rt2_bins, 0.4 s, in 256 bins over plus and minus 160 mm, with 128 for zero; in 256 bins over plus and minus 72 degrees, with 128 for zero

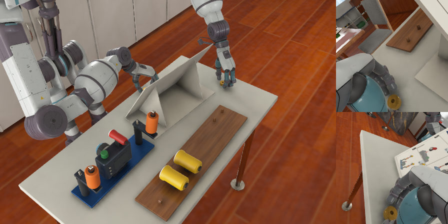R 283 211 24, 0 -1 -100, 57 82 -1, 35, tips 22 32 153, 33 87 154, 9 87 154. L 559 483 27, 0 0 -100, -91 43 0, 42, tips 21 -27 153, 34 -89 155, 9 -89 155. Base. Camera 1124 -718 1080, -43 57 -70, 80 60 0

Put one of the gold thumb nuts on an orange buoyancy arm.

0 128 128 123 128 128 128 160 128 124 128 128 130 128 128 129 128 128 128 124 128 128 128 166 128 128 128 128 128 128 128 128 128 128 128 128
